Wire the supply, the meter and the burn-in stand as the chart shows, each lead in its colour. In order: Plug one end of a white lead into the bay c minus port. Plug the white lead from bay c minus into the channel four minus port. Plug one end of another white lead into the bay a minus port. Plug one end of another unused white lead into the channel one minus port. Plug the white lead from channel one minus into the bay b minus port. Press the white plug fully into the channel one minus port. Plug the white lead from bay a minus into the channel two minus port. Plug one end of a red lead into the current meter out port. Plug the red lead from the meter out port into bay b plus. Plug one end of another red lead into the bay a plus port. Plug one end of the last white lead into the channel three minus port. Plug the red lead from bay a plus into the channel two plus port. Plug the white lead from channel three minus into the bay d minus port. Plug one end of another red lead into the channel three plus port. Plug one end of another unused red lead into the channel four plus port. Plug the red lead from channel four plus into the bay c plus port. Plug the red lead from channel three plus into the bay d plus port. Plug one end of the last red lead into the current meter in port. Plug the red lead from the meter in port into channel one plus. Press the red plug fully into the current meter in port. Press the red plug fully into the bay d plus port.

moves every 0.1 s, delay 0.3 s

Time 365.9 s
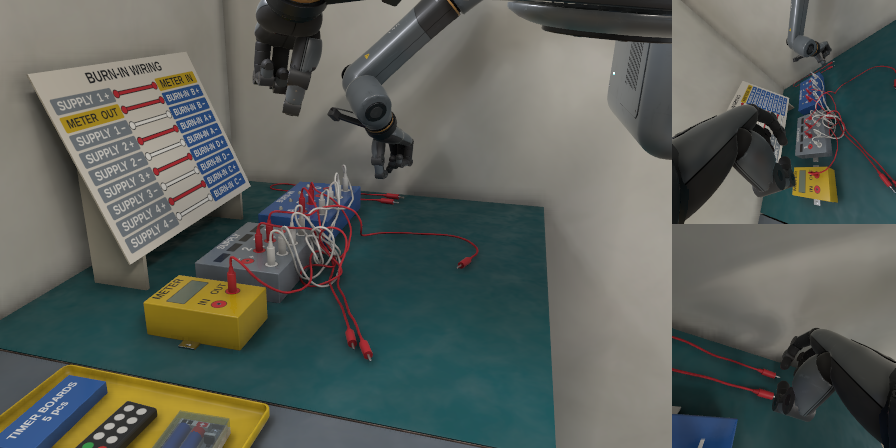C520 R535593570504599512558488580008t517529607i525563609m506544575r487541567e578485541 L490530427485599505521508403007t517470608i525437609m506456575r487460566e532492318

R500519499
R500511500
R501506500
R500502500
R500501500
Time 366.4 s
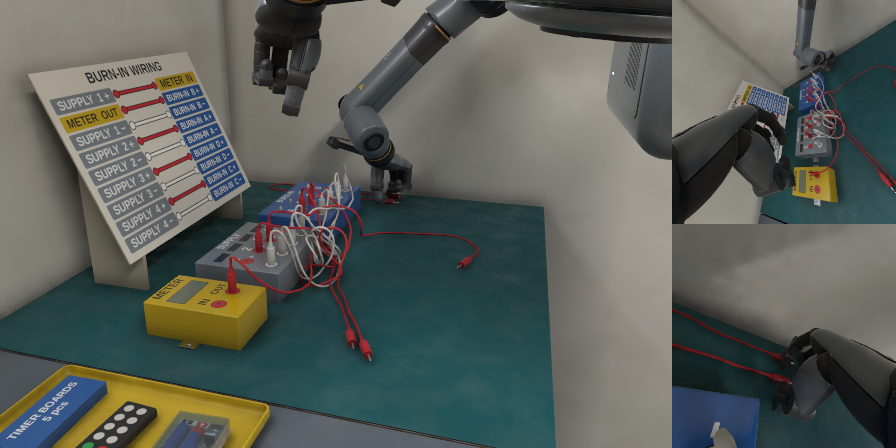C520 R535606569506599513559486580008t517529607i525563609m506544575r487541567e573494538 L490530427485599505521508403007t517470608i525437609m506456575r487460566e532492318

hold
hold
R500501501t500503500i500495499
R500502501i500495500
Rt500503500i500495500
R501502500i500495500
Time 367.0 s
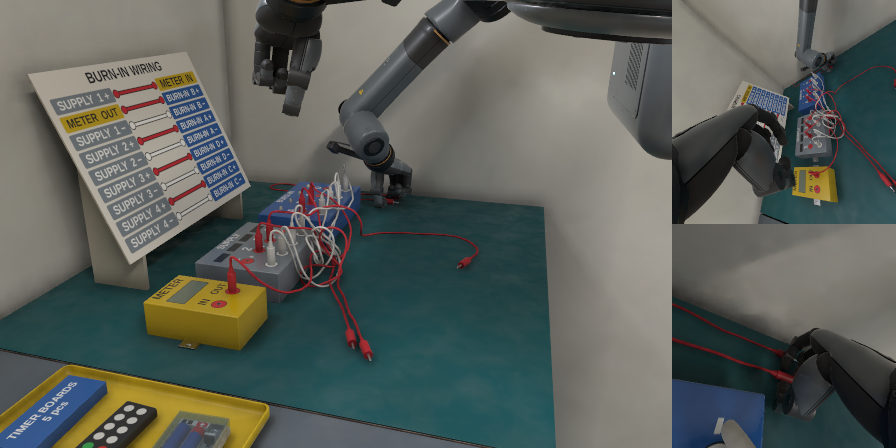C520 R535607569506599513558486580006t517530607i525562609m506544575r487541567e573494538 L490530427485599505521508403007t517470608i525437609m506456575r487460566e532492318

Rt500502501i500495500
Rt500500501i500501500
Rt500501499i500498498m500500499r500500499
Rt501505497i500494496m500500497r500500497
Rt501508497i499491495
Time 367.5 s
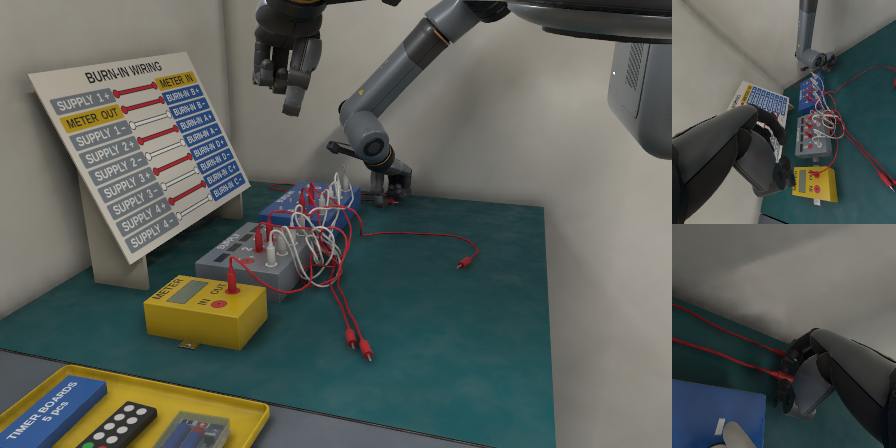C520 R535607569505599513559486580001t518532607i525556610m506544575r487541567e573494538 L490530427485599505521508403007t517470608i525437609m506456575r487460566e532492318

Rm500500497r500500497
Rt501510497i499491496m500500497r500500497
R500498500t501510496i499490494m500500497r500500497
R501496500t502511496i499489494m500500497r500500497
R503492499501502500500i499488493m500500497r500500497
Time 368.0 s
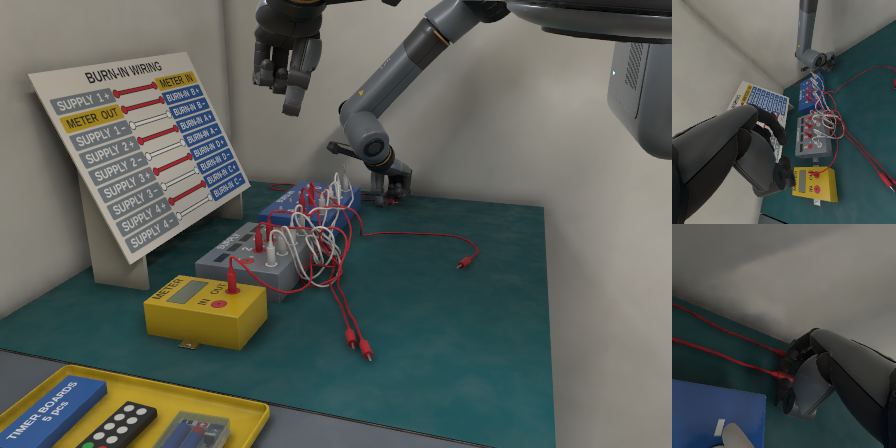C520 R535607569505599513559486580000t517534606i525555608m506544571r487541563e573495538 L490530427485599505521508403007t517470608i525437609m506456575r487460566e532492318

R506488496500506501500m500500497
R510486493500511501500t503511495m500500497r500501498
R514487491500515501500
R516489488499518502500m500501498r500501498
R516490487499519502500
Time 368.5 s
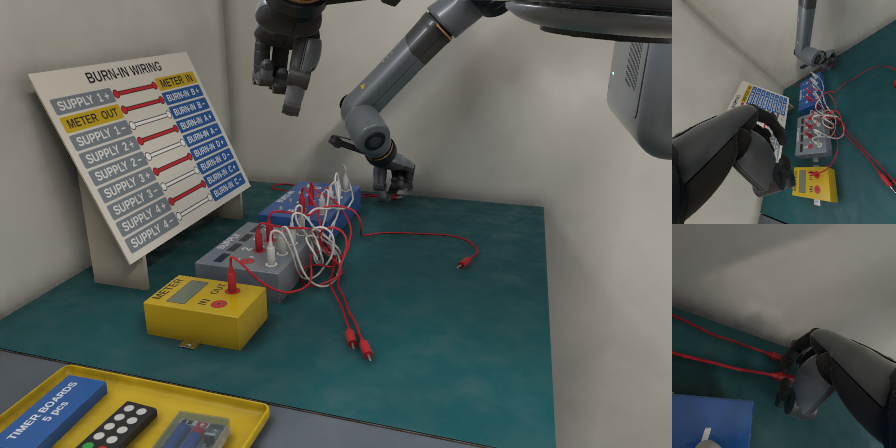C520 R538603568506599513565486574000t516534607i525554609m506544566r487541559e575491540 L490530427485599505521508403007t517470608i525437609m506456575r487460566e532492318

R515491486499519501500
R513493485499519501500
R511495483499519501500
R510495481499519502500
R508495480499519501500
